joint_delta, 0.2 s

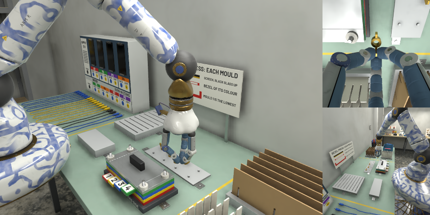R joints 27 37 -12 100 11 45 -19, 451 -278 107, 1 0 -100, 91 -42 0, 0, tips 0 -9 146, 7 4 146, -5 3 145. Torso joints 574. Base. Camera 96 -732 473, 51 78 -35, 83 -55 -2

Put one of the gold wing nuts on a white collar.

R534451495578494476457500t500507496i491493494m507496496 B500500500
